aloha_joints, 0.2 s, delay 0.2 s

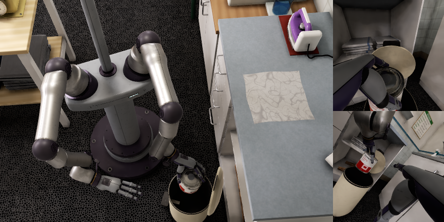R joints 20 80 112 -55 -56 -29, 500 -106 535, 29 37 -89, 54 70 46, 106, tips 17 -13 136, 33 159 105, 5 171 109, -22 162 104. L joints -3 88 90 51 -66 27, 558 217 525, 57 -9 -82, -28 -96 -9, 105, tips 17 2 137, 29 -120 135, 6 -118 137, -17 -114 133. Camera 1070 -31 2220, -48 14 -87, 34 94 -3
[-0.046, 1.543, 1.579, 0.883, -1.157, 0.476, 0.99, 0.017, 0.002, 0.137, 0.029, -0.120, 0.135, 0.006, -0.118, 0.137, -0.017, -0.114, 0.133, 0.341, 1.400, 1.946, -0.966, -0.972, -0.504, 1.00, 0.017, -0.013, 0.136, 0.033, 0.159, 0.105, 0.005, 0.171, 0.109, -0.022, 0.162, 0.104]

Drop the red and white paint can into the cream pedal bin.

[0.033, 1.783, 1.274, 0.834, -1.112, 0.414, 0.85, 0.015, -0.016, 0.137, 0.028, -0.106, 0.140, 0.005, -0.101, 0.139, -0.016, -0.100, 0.135, 0.342, 1.400, 1.947, -0.967, -0.972, -0.504, 1.00, 0.016, -0.012, 0.136, 0.034, 0.158, 0.105, 0.005, 0.171, 0.109, -0.022, 0.161, 0.104]
